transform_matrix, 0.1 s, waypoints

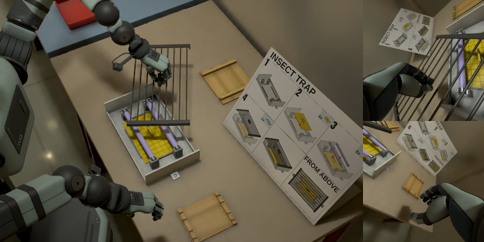R 465 -223 152, -1 -1 -100, 97 23 -1, 40, tips 13 13 104, 17 66 105, 4 66 106, -11 66 102. L 489 236 122, 5 5 -100, -97 23 -4, 6, tips 14 -30 104, 18 -51 105, 4 -48 105, -11 -45 102. Base. Camera 565 -700 1204, 0 58 -81, 100 1 0
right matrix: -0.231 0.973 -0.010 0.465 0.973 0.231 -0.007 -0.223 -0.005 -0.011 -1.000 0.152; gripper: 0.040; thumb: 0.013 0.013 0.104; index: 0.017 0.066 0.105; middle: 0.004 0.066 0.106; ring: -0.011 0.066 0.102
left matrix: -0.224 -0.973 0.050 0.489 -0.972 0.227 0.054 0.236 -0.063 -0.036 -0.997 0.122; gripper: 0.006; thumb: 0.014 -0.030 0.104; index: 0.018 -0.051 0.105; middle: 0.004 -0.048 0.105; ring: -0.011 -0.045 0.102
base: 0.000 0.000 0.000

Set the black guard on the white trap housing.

right matrix: -0.231 0.973 -0.010 0.465 0.973 0.231 -0.007 -0.223 -0.004 -0.011 -1.000 0.153; thumb: 0.013 0.012 0.104; middle: 0.003 0.066 0.106
left matrix: 0.005 -0.999 0.051 0.480 -0.998 -0.002 0.067 0.178 -0.067 -0.051 -0.996 0.128; gripper: 0.000; thumb: 0.013 -0.052 0.095; index: 0.017 -0.039 0.101; middle: 0.004 -0.042 0.102; ring: -0.010 -0.041 0.101
